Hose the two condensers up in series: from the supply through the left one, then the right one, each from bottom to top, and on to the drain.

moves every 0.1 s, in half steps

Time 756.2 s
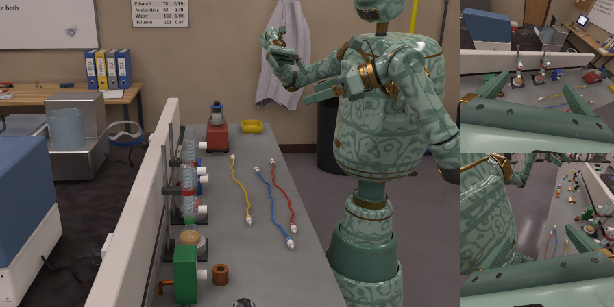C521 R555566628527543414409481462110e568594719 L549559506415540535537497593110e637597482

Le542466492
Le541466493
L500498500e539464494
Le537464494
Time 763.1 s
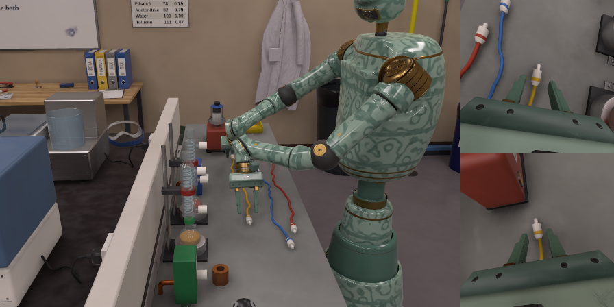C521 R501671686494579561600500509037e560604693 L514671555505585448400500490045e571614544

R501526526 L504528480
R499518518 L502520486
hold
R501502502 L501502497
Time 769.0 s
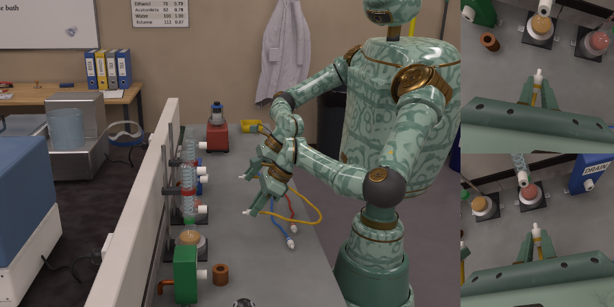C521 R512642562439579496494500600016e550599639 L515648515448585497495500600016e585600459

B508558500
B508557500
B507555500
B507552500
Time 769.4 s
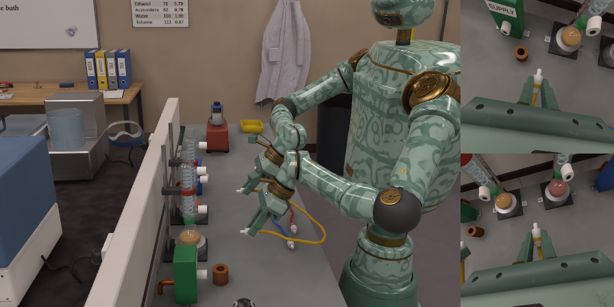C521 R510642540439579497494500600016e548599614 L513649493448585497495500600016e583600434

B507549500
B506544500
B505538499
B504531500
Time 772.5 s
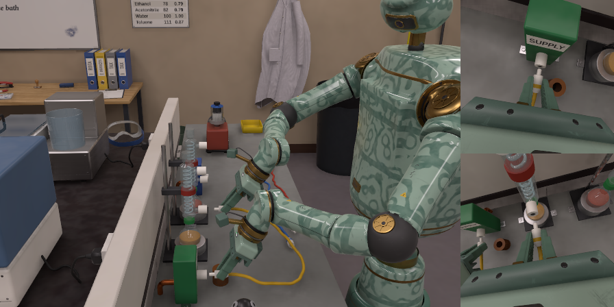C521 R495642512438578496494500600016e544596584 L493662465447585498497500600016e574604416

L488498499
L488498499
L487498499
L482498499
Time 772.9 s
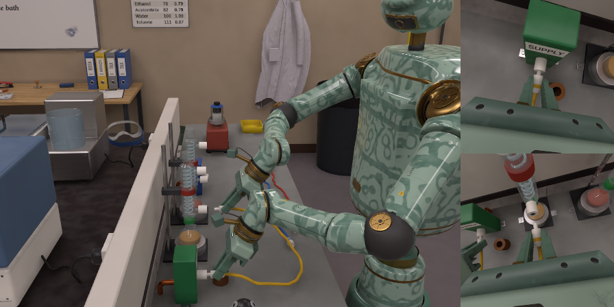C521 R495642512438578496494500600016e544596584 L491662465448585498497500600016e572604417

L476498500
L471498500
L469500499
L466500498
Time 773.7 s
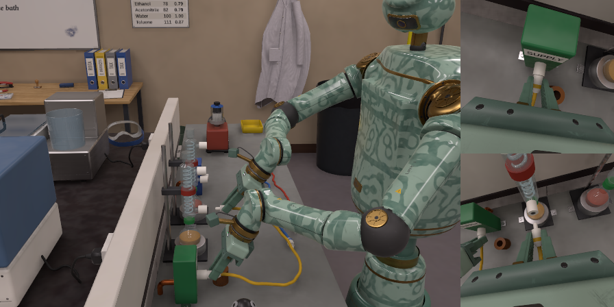C521 R495642512437578496494500600016e544596584 L489662465449586498497500600016e570603419

L500498500
L505498502
L505498502
R503498501 L505498502
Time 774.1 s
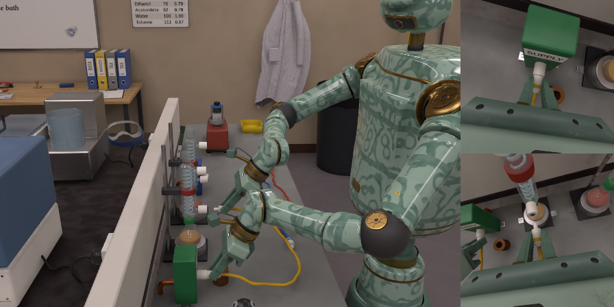C521 R494642512438578496495500600016e543596585 L489662465447585498496500600016e571603418

hold
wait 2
R497498499 L507498501500500500529
R490498498 L509496500
R488498497 L509494500
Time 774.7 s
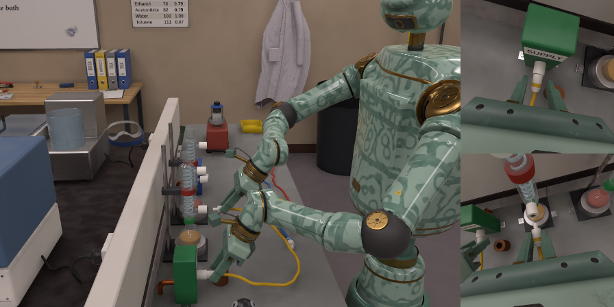C521 R493642512438578496495500600016e543595584 L490662465447585498496500600046e572603418

R488498497 L506490499
R487498499 L513478501
R488498499 L522462501
R489498500 L527450501
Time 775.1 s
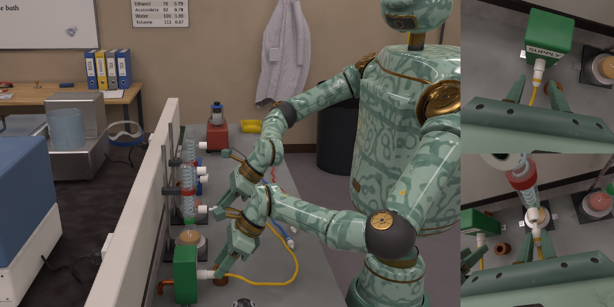C521 R491642511438578496494500600016e543594583 L492658465447585498496500600045e573602415

R488498499 L527444501
R487498499 L523440503
R483500501 L518438501
R476500500 L512438501
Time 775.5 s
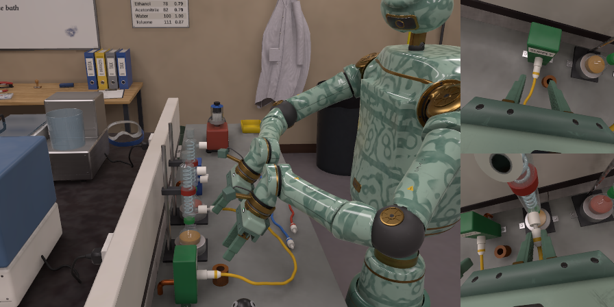C521 R489642511438578496495500600016e543594582 L498646466447585498497500600045e574598411

R471500500500500500500 L504442500
R469500499 L502454499
R465502500 L497468499
R469502499 L495484498
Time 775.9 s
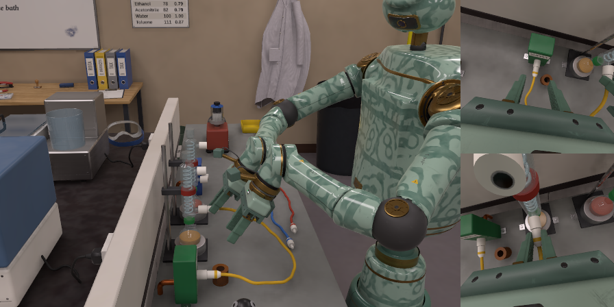C521 R486642511440580497495500600016e542593581 L500633466447585498497501600045e572593409

R474502501
R483502501
R494500501
R502500499
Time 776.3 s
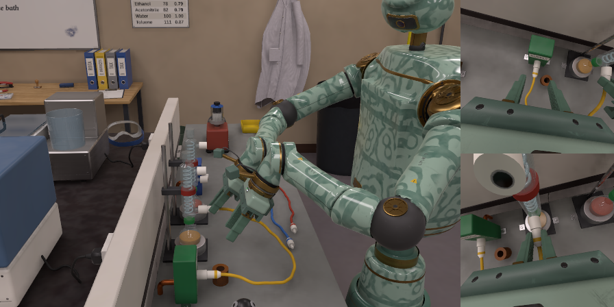C521 R486642511439579497495500600016e542593581 L500633465447585498496500600045e572593409

R507500501
R509500500
hold
hold
hold
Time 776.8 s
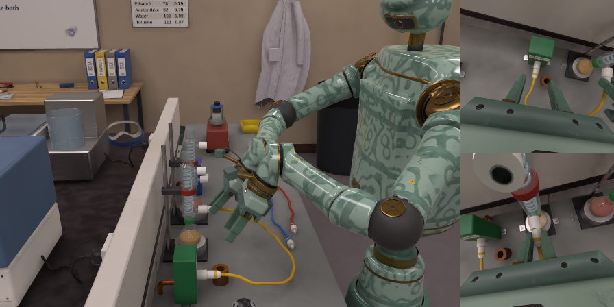C521 R486642511437578496494500600016e542594582 L499633465447585498496500600045e572593409

hold
hold
R509500500
L505496502
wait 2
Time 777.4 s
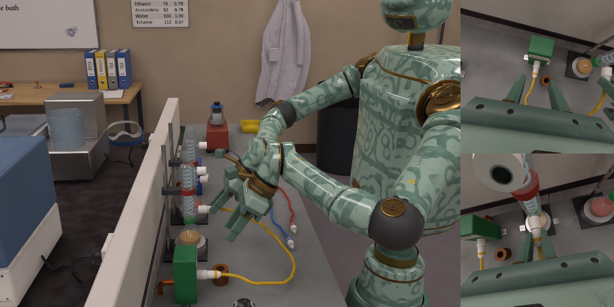C521 R486642511437578496494500600016e543594582 L499633465447585498496500600045e572593409

hold
R511498500501500497529
hold
R513496501
R510492502
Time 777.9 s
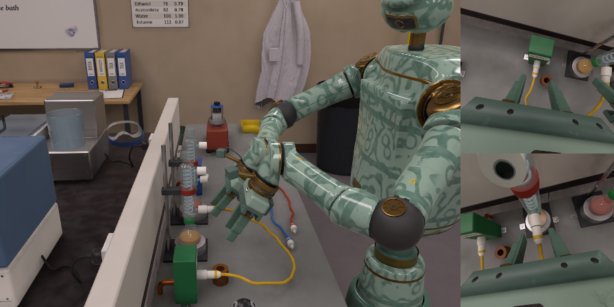C521 R488642511438578497494500600045e543594582 L499633466447585498496500600045e572593409

R516480502
R528464503
R537454503
R538452503
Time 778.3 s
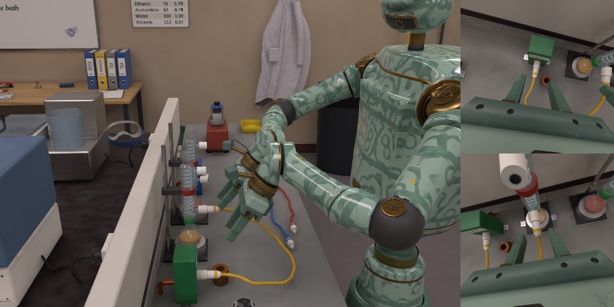C521 R493635512438579496494500600045e542592584 L499633466447585498496500600045e572593409

R531458501
R522470501
R512486501
R504496500
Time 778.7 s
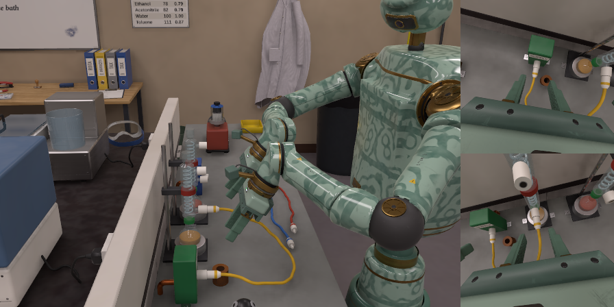C521 R498629512438579497494500600045e541591585 L499633465447585498496500600045e572593409

hold
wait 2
B499498500
B498491500
B496481500
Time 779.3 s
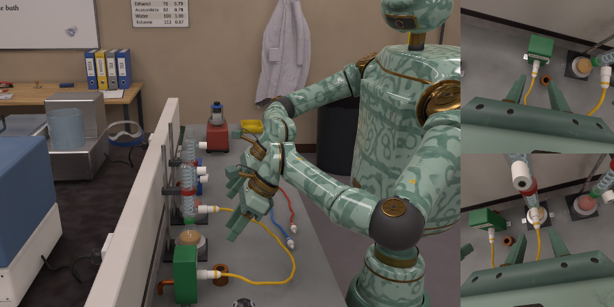C521 R499629513438579497494499600045e542591587 L500633466447585498496500600045e572593411

L502498505500500500500 B493471500
R501498508498500501500 B491463500
B490457500
B489453500
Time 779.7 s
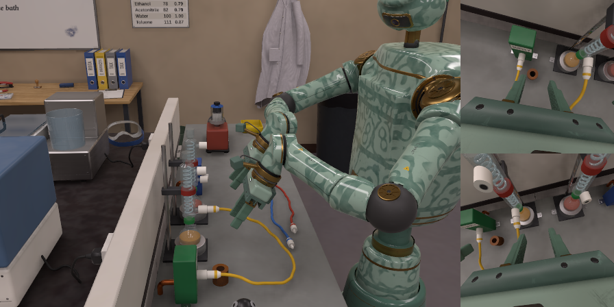C521 R502628529438578497495500600045e544591602 L503633482447585498497500600045e575593426

B489451500
B489451500
B489452500
B489456500
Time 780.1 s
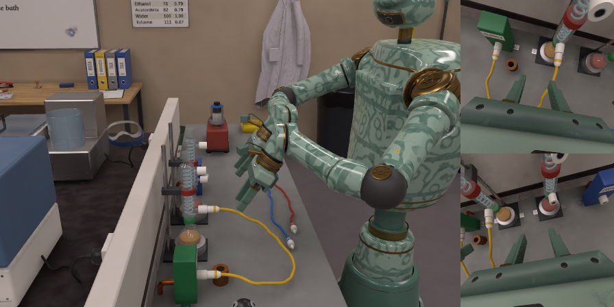C521 R505629550438579496494500600045e548591624 L506633504447585498496500600045e579593447

B491462500
B493470500
B495479500
B497488500
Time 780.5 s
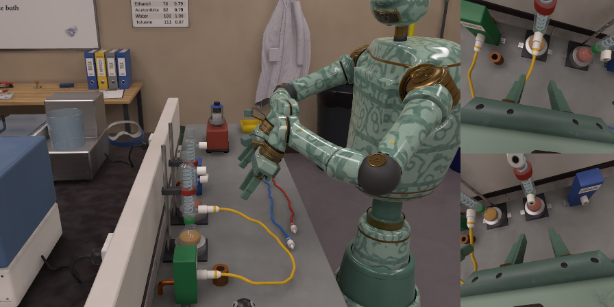C521 R508629564438578496494500600045e551591637 L509633518447585498496500600045e581593461

hold
hold
hold
hold
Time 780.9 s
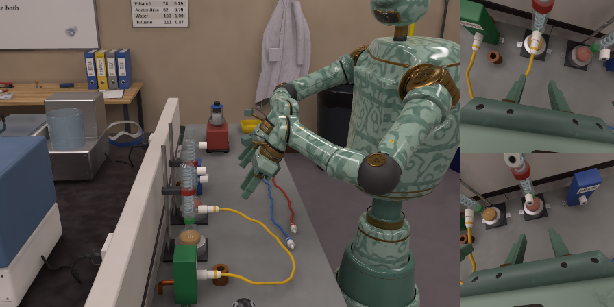C521 R508629565438579496494500600045e551591638 L509633518447585498496500600045e582593462

hold
hold
hold
R505502520500508500500 L512502503500490500500
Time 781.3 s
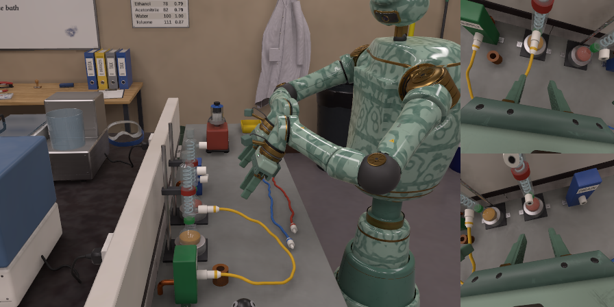C521 R508629565438579496494500600045e551591638 L509633519447585498496500600045e582593462

R510506542500518500500 L526504508500480500500
R514514560500526500500 L532504512500472500500
R514522570500530500500 L532506512500466500500
R516526570500534500500 L529508511502462499500
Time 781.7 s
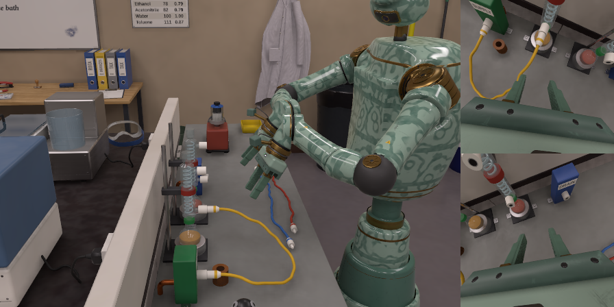C521 R510632577439579507512500599045e553594644 L515634521449585488477500597045e580595465

R516526570500534500500 L527510507502462499500
R515526568500534500500 L527512506499462498500
R514524566500534500500 L525516506499462498500
R515524563499536498500 L524518505500462500500
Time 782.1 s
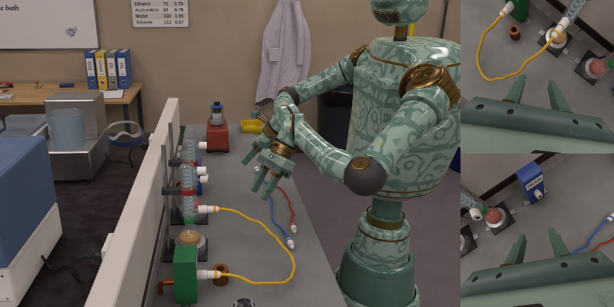C521 R513637591442579522537501593045e556598651 L521637522455585475450500587045e577598471

R515522563499534498500 L523522503500462500500
R514522561500534500500 L522524501502462499500
R514520560502534499500 L523524503502462499500
R515520559502534499500 L523526503502462499500
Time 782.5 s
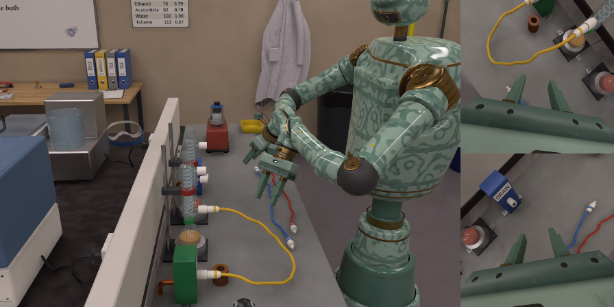C521 R516642605451579536559501580045e559600656 L525642522464586464428499569045e575601476

R515518559500534500500 L524528505500462500500e475482518
R515518559500534500500e496478526 L527526506500462500500e464462514
R515518559499534498500e485458526 L526524504502462499500e470468516
R516518561499534498500e488460527 L527526506501462497500e476478520
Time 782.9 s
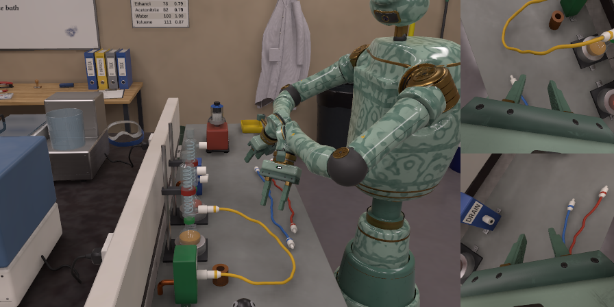C521 R520647618462580547578501563045e559596662 L531648523475586455411499546045e569596480

R518520560499536498500 L527526507501462497500e475476522
R519522562500534500500 L528522509502462499500e479480521
R519524562500534500500 L528520509502462499500
R520526564499534498500 L528522509502462499500
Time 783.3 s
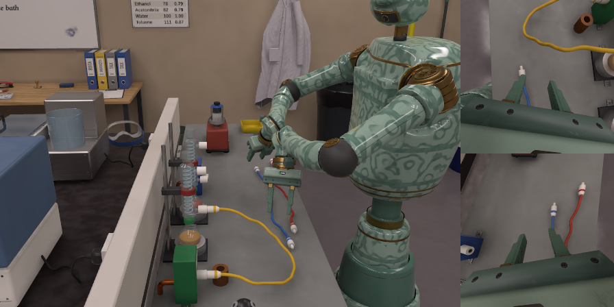C521 R523652631475580555592501540045e560593668 L537653525490586451402500519045e565592484

R520530564499534498500 L529520511502464499500
R517532558500530500500 L528520509500468500500
R514532551500524500500 L525520506500470500500
R510528537500518500500 L519522503502478499500
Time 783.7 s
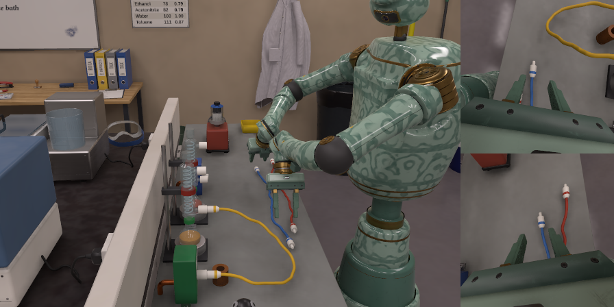C521 R527659644489581558598500519045e564594674 L542658527502587450400499494045e563592488

R507522525502512499500 L512520497502486499500
R503512512 L505512498500492500500
hold
hold
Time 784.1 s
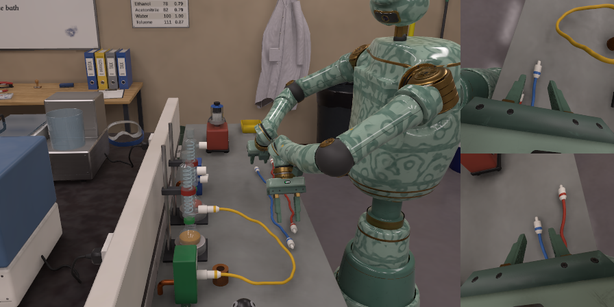C521 R527662647492580559599500513045e565596675 L544661526506587451401500487045e564594488

hold
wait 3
L499500498
hold
hold
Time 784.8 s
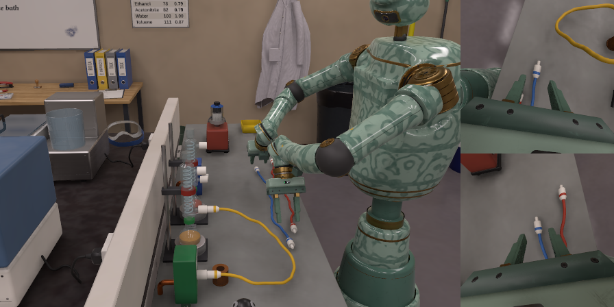C521 R527662647492580559599500514045e565596675 L543661526506587451401500487045e564594488

L500500500
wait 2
R500520511498502501492 L501520488502500499492
R499540522 L503540477
R498546529 L507550471e531540486
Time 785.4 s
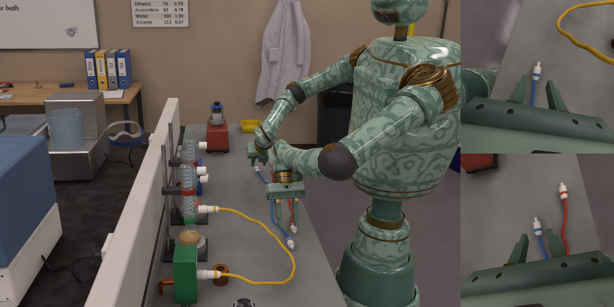C521 R527666649492581559599500512037e567598675 L544666524507587451401500487037e566597486

R498544529500500500500 L505550472
R499536527 L505540476
R499524518 L503526483
R500510509 L501512493
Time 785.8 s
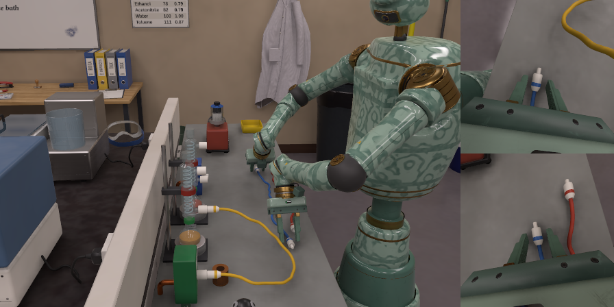C521 R527674655493581559599500512037e570600676 L544674519507587451401500487037e571603484

L501504497
hold
R500500500
hold
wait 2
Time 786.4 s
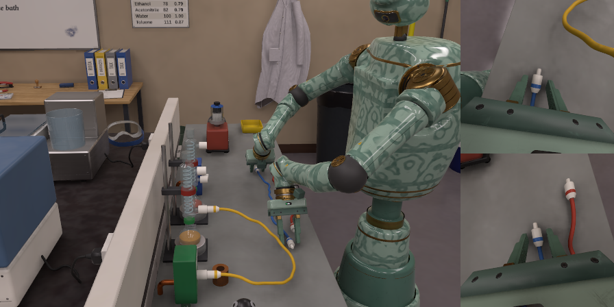C521 R526675655492581559599500512037e570600676 L544675519507587451401500487037e572603484

R502498499500500500463 L500498500500502500463
hold
hold
hold
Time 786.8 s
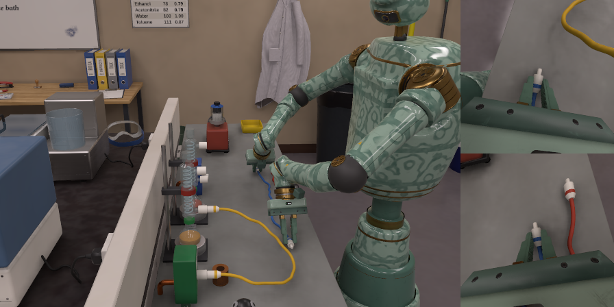C521 R527674655492581559599500513016e570600676 L544675519506587451401500488016e572603484

R500484500 L500484500
R500456500 L500456500
R498428495500492500500 L498428501500510500500
R492412488500480500500 L495408502500522500500
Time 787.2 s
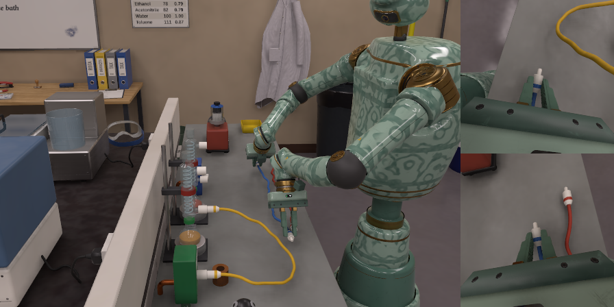C521 R526666655491581558599501515016e569597679 L544666519504587451400500491016e569598481

R488410479499472498500 L487404501500530500500
R485420467501468497500 L483412501499534498500
R482434455502466499500 L479424503497536499500
R479448448500468500500 L475436502498536501500
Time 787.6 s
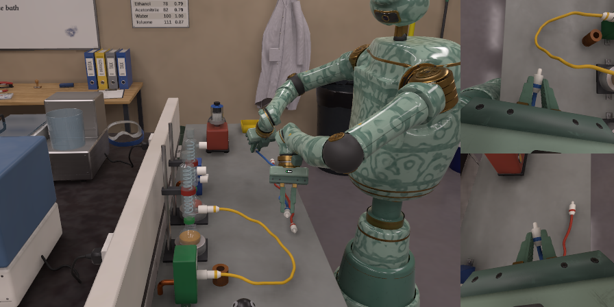C521 R523649648478581555593500538016e567589681 L541647519492587451401500516016e565586477

R478460440500468500500 L471448500500536500500e496468486
R477472434500466500500 L471456498500536500500
R475480430500466500500 L468462497500536500500
R475488426500468500500 L465470496500536500500
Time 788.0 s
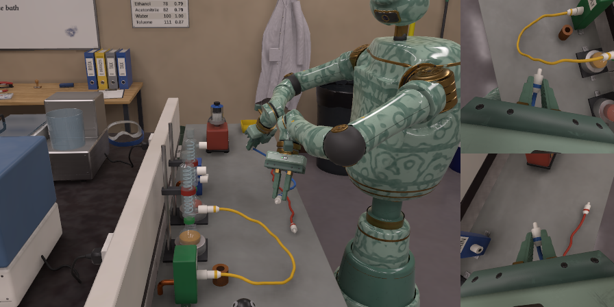C521 R519642636467581549582500557016e562589675 L535638519481587454408500539016e565581474

R474494422500468500500 L463476495500536500500
R474500417498468501500 L460478494500536500500
R476504417498468501500 L460480494501536502500
R477506414498466501500 L462482493501536502500e521524484
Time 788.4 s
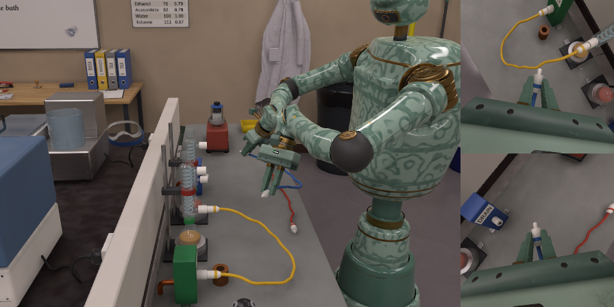C521 R512642617455580538564500577016e558592665 L525633518468587462424500565016e569584471

R476508412500466500500 L461480491501536502500
R476508412500468500500 L459480488498536501500
R476506412498468501500 L458478490498538501500e518512486
R478506411498466501500 L459476492500538500500e518512486
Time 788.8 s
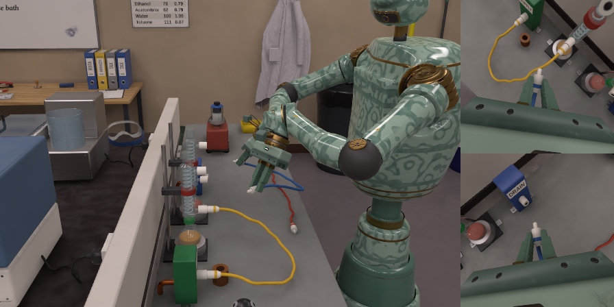C521 R507643597447580526543499590016e554594653 L516628516459587472444500583016e573588467

R478504411498466501500 L461472491501536502500
R478502411500468500500 L460468489501536502500
R477498414499468498500 L460466489500536500500
R475496415497468499500 L461462491500536500500
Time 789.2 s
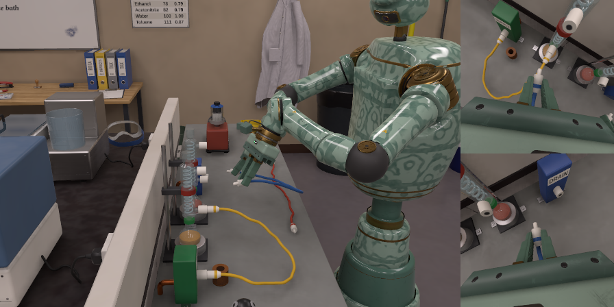C521 R502644578442581513520499598016e552593641 L507622513453587484469500595016e575586464

R475494424498468501500 L462458493500534500500
R475490434498472501500 L463460495500532500500
R476492452498478501500 L465470496501526502500
R475496469500484500500 L471482498501518502500
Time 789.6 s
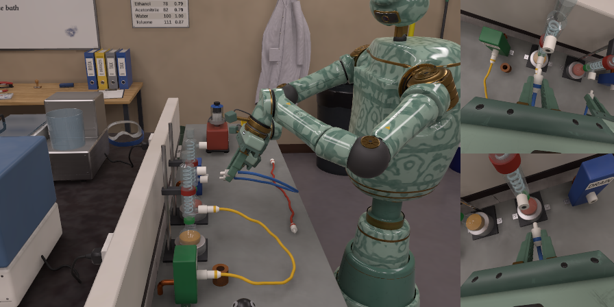C521 R496642564440580500500500600016e551590632 L499614512451587496491500600016e575583463

R480500485500490500500 L479492498500510500500
R490500493 L491496500
hold
hold
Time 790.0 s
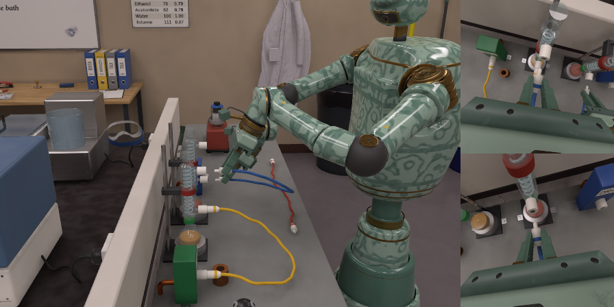C521 R494643561440580497495500600016e550590630 L496613512450587498496500600016e574583464

hold
hold
hold
hold
L493500503
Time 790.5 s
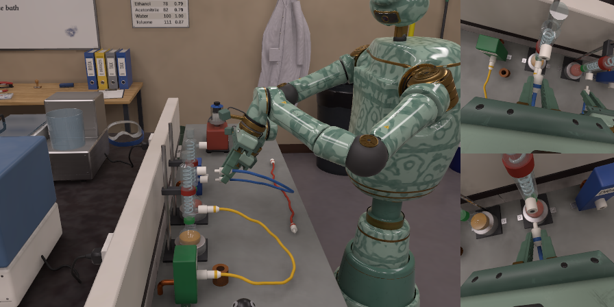C521 R494643561440580498495500600016e550590631 L496613512450587498495500600016e574583464

L486500504
L483500506
L483500506
L486498502
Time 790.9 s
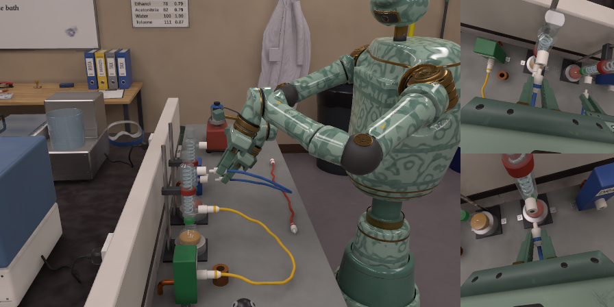C521 R494643562440580498495500600016e550590631 L492614513451587498495500600016e572583466

L489498500
L489498500
L488498499
L487498499
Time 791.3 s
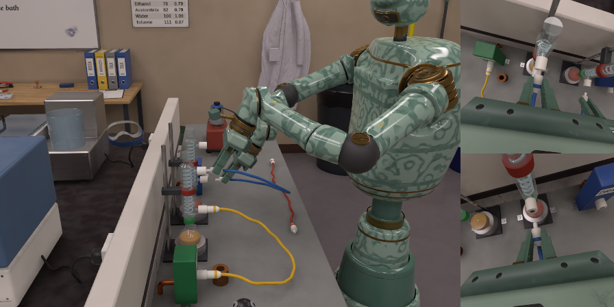C521 R494643562440580498495500600016e550590630 L489613512451587498496500600016e570583468

L482502499
L476500500
R498500501 L473502499
L469502499
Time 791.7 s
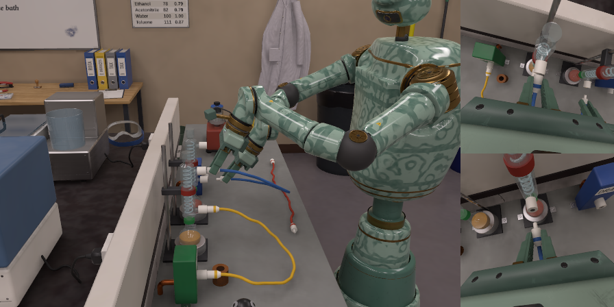C521 R495642561440580497495500600016e550590630 L487613512452588498496500600016e569582470

L466502498
hold
hold
L484502498
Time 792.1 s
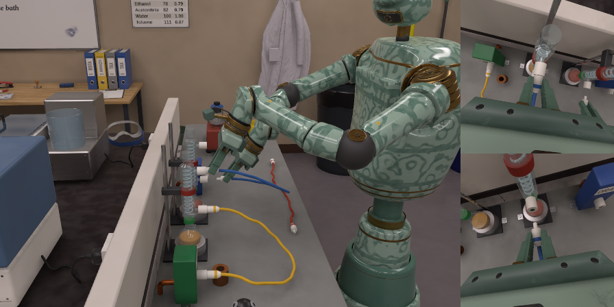C521 R495642562440580498495500600016e550590631 L487613512452588498496500600016e568582471

L493502499
L500502500
L505502502
L505500502
